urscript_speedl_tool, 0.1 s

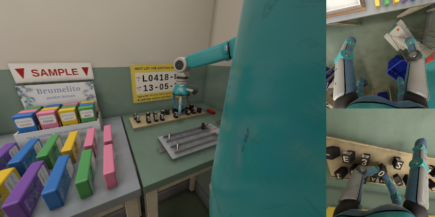R 90 237 600, -1 100 0, -99 -1 17, 10, tips 0 -12 122, 88 0 115, 0 12 121, -88 0 115. L -351 -61 -95, 0 100 0, 50 0 86, 126, tips 0 73 123, 73 0 123, 0 -73 123, -73 0 123. Base. Head -60 22. Camera 284, 0 37 93, 100 0 0

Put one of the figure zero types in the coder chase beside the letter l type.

speedl(in_tool([0.009, -0.008, -0.088, 0.00, 0.00, 0.00]), a=5) # right
rq_move(255) # right
set_thumb([0.000, -0.011, 0.010]) # right
set_index([0.000, 0.000, 0.000]) # right
set_middle([0.000, 0.000, 0.010]) # right
set_ring([0.029, 0.000, 0.023]) # right
speedl(in_tool([0.000, 0.000, 0.000, 0.00, 0.00, 0.00]), a=5) # left
rq_move(0) # left
set_thumb([0.000, 0.000, 0.000]) # left
set_index([0.000, 0.000, 0.000]) # left
set_middle([0.000, 0.000, 0.000]) # left
set_ring([0.000, 0.000, 0.000]) # left
set_base([0.000, 0.000, 0.00])
set_head([0.00, 0.00])
